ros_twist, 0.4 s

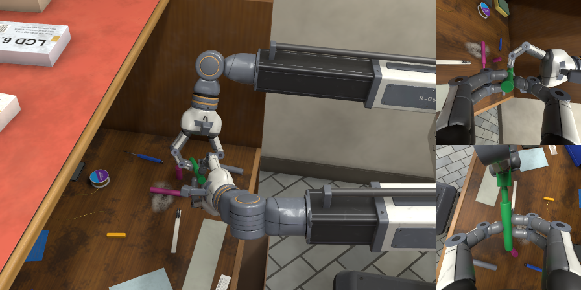R 709 10 125, 7 51 -86, 93 28 25, 9, tips 0 -15 129, 12 12 129, -12 12 129. L 683 62 163, 53 -72 -45, -11 -58 80, 8, tips 0 14 129, 12 -9 131, -12 -12 131. Camera 503 770 949, 14 -71 -69, -98 -19 0

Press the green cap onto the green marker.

right_twist: {linear: {x: -0.004, y: 0.010, z: 0.004}, angular: {x: 0.00, y: 0.00, z: 0.00}}
right_gripper: {position: 0.000}
right_thumb: {thumb_x: 0.000, thumb_y: 0.000, thumb_z: 0.000}
right_index: {index_x: 0.000, index_y: 0.000, index_z: 0.000}
right_middle: {middle_x: 0.000, middle_y: 0.000, middle_z: 0.000}
left_twist: {linear: {x: 0.006, y: -0.011, z: -0.005}, angular: {x: 0.00, y: 0.00, z: 0.00}}
left_gripper: {position: 0.000}
left_thumb: {thumb_x: 0.000, thumb_y: -0.015, thumb_z: -0.007}
left_index: {index_x: 0.000, index_y: 0.012, index_z: -0.007}
left_middle: {middle_x: 0.000, middle_y: 0.014, middle_z: -0.009}
